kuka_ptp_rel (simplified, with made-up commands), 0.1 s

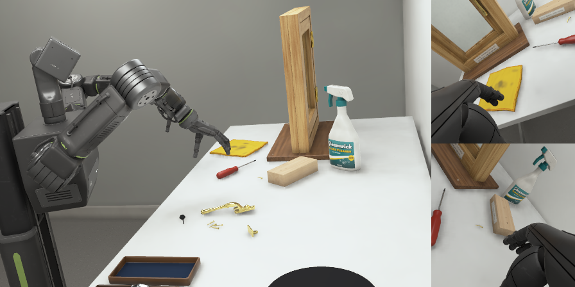R joints 129 9 -116 107 -96 65 -81, 482 43 990, 0 0 -100, 100 0 0, 81, tips 13 -10 103, 18 89 104, 3 90 105, -11 90 102, -24 88 86. L joints 45 113 -41 127 91 -51 27, 392 412 988, 0 0 -100, -100 0 0, 81, tips 13 11 103, 20 -89 104, 5 -89 105, -9 -33 58, -18 -32 52. Torso joints 631. Camera 435 -1454 1464, 4 96 -29, 99 -8 -13

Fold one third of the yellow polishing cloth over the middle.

L: PTP_REL {A1 -0.62, A2 -0.90, A3 0.39, A4 -0.47, A5 -1.21, A6 -0.13, A7 0.43}
L: GRIP(73.8)
L: SET_thumb({thumb_x 0.0, thumb_y -6.0, thumb_z 2.0})
L: SET_index({index_x 0.0, index_y 3.9, index_z 1.0})
L: SET_middle({middle_x 0.0, middle_y 4.0, middle_z 1.0})
L: SET_little({little_x 1.0, little_y 0.3, little_z -0.5})
